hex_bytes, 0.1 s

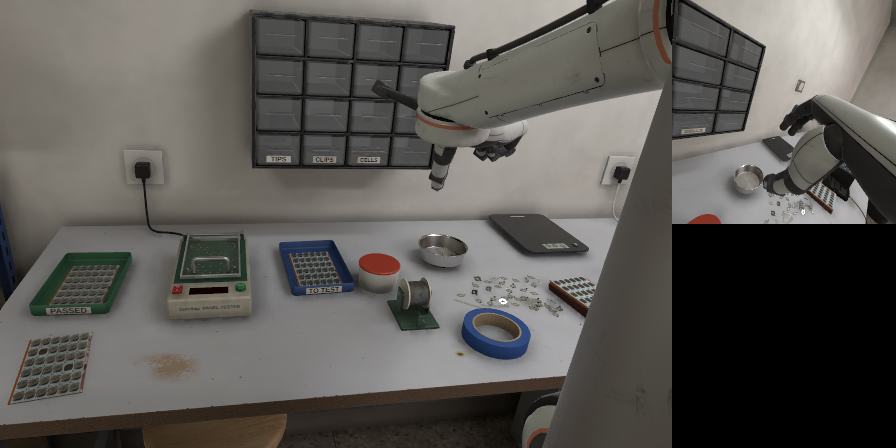R 228 232 820, 7 80 60, 61 -51 61, 95, tips 21 8 177, 34 124 178, 9 125 178, -14 57 94, -30 55 84. Camera 515, 3 41 91, 100 -7 0

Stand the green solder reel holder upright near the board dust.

7FE7A683783B7E36DD4DA800800800800800800800800800800800800800800800
